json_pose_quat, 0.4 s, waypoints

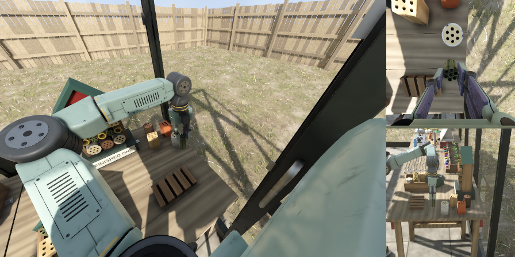R 607 -270 146, 1 0 -100, -2 -100 0, 30. Base. Camera 224 -50 562, 61 -45 -65, -59 -80 0
{"arm": {"position": [0.607, -0.270, 0.146], "rotation": [0.001, 1.000, -0.011, 0.004], "gripper": 0.030}, "base": [0.000, 0.000, 0.000]}

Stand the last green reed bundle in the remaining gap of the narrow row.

{"arm": {"position": [0.601, -0.214, 0.205], "rotation": [0.000, 0.997, -0.084, 0.002], "gripper": 0.026}}
